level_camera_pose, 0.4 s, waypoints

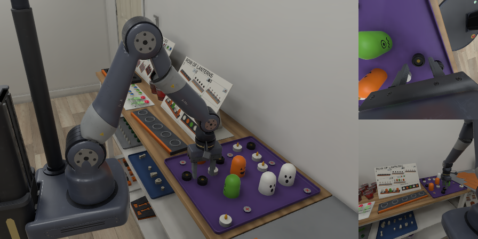R 101 692 851, 1 100 0, -96 1 -27, 54. Base. Camera 738, 1 48 87, 100 -2 0
R525673463501600500404501473054 B500500500

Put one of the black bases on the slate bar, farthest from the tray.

R525678463
